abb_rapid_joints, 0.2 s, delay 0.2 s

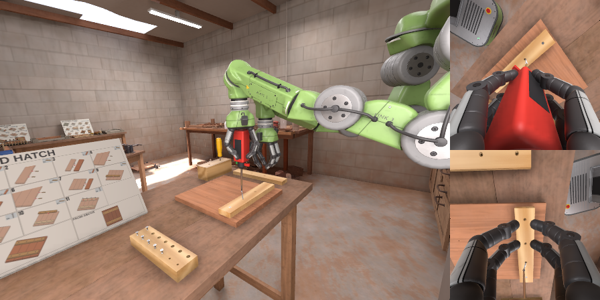R joints -16 -3 81 37 116 153 -34, 517 -70 125, 0 0 -100, -97 24 0, 15, tips 18 -16 146, 18 16 147, -18 16 147, -18 -16 147. L joints -13 13 85 19 115 156 -22, 557 79 199, 1 -3 -100, 85 52 -1, 18, tips 20 16 144, 18 -18 145, -18 -17 145, -18 18 145. Torso joints 684. Base. Camera 288 699 364, 46 -86 -21, -89 -46 -6
T_ROB_R: MoveAbsJ [-16.3,-3.2,80.9,37.1,115.7,152.8,-33.8], vmax, fine, tool0;
T_ROB_R: g_MoveTo 15.4;
T_ROB_R: Set_thumb [18.5,-15.5,146.4];
T_ROB_R: Set_index [18.4,15.8,146.6];
T_ROB_R: Set_middle [-18.4,15.7,146.5];
T_ROB_R: Set_ring [-18.4,-15.8,146.6];
T_ROB_L: MoveAbsJ [-13.1,12.6,85.4,18.8,114.6,156.2,-21.7], vmax, fine, tool0;
T_ROB_L: g_MoveTo 18.2;
T_ROB_L: Set_thumb [20.0,16.4,144.4];
T_ROB_L: Set_index [18.4,-17.8,145.1];
T_ROB_L: Set_middle [-18.4,-16.9,144.8];
T_ROB_L: Set_ring [-18.4,17.7,144.7];
Set_torso [684.5];
Set_base [0.0,0.0,0.0];

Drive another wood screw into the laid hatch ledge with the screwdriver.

T_ROB_R: MoveAbsJ [-16.3,-2.8,80.6,36.9,115.8,152.8,-33.8], vmax, fine, tool0;
T_ROB_R: g_MoveTo 15.1;
T_ROB_R: Set_index [18.4,16.4,147.0];
T_ROB_R: Set_middle [-18.4,15.9,146.8];
T_ROB_R: Set_ring [-18.4,-15.7,146.5];
T_ROB_L: MoveAbsJ [-13.1,12.3,84.0,19.3,114.9,155.6,-21.2], vmax, fine, tool0;
T_ROB_L: g_MoveTo 3.6;
T_ROB_L: Set_thumb [17.6,-13.9,127.2];
T_ROB_L: Set_index [22.4,26.5,115.2];
T_ROB_L: Set_middle [-18.4,25.9,116.1];
T_ROB_L: Set_ring [-18.4,-25.0,117.1];
Set_base [-0.1,-0.1,0.0];
